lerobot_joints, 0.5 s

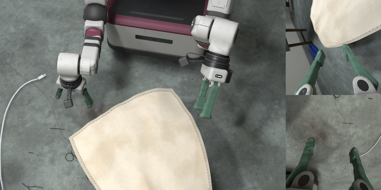R joints 31 0 77 -3 -105 13, 494 -228 139, 4 -8 -100, -8 -99 7, 100. L joints 38 3 115 3 -104 -64, 571 199 375, 72 -9 -68, -68 -26 -69, 53. Torso joints 97. Camera 1052 140 1297, -47 -10 -88, -19 98 -1
{"right_j1.pos": 31.4, "right_j2.pos": -0.3, "right_j3.pos": 76.9, "right_j4.pos": -2.7, "right_j5.pos": -105.0, "right_j6.pos": 12.6, "right_grip.pos": 100, "left_j1.pos": 37.9, "left_j2.pos": 2.9, "left_j3.pos": 114.8, "left_j4.pos": 3.0, "left_j5.pos": -104.0, "left_j6.pos": -64.0, "left_grip.pos": 53, "t1.pos": 96.7}

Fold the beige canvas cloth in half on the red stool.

{"right_j1.pos": 31.4, "right_j2.pos": -0.3, "right_j3.pos": 76.9, "right_j4.pos": -2.8, "right_j5.pos": -105.0, "right_j6.pos": 12.6, "right_grip.pos": 100, "left_j1.pos": 27.5, "left_j2.pos": 8.5, "left_j3.pos": 123.0, "left_j4.pos": 15.6, "left_j5.pos": -95.4, "left_j6.pos": -94.8, "left_grip.pos": 46, "t1.pos": 96.7}
